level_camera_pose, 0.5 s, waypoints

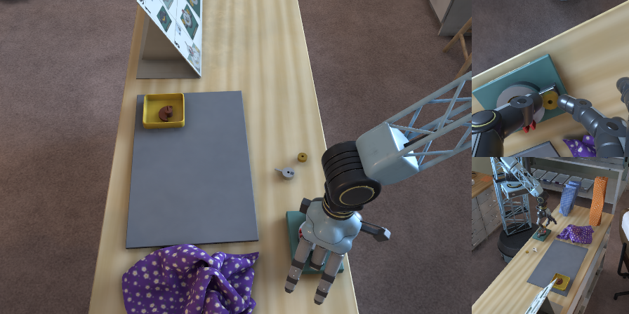R 194 881 425, 0 100 0, -44 0 -90, 18, tips 0 -22 175, 30 95 176, 0 19 178, -30 99 175. Camera 952, 1 80 60, 100 -2 0
R549720356500600500456500410018t500500500i500500500m500500500r500500500

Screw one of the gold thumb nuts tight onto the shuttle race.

R548720356500600500401500486003t500508497m500486495
